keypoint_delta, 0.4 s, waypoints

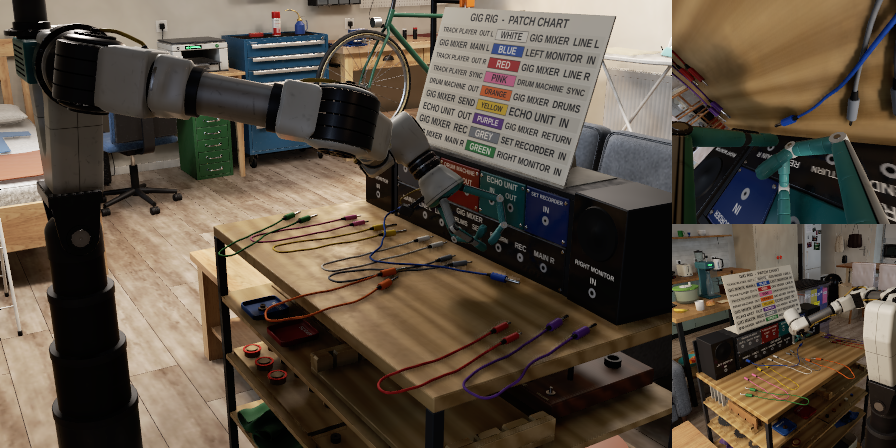R 288 524 1375, 57 74 -35, 42 11 90, 24, tips 0 -15 167, -22 -13 138, -13 7 168. Base. Camera 569, -1 31 95, 100 2 0

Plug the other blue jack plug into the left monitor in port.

R499503500500499496503500508t500500500i493495493m500500500 B500500500
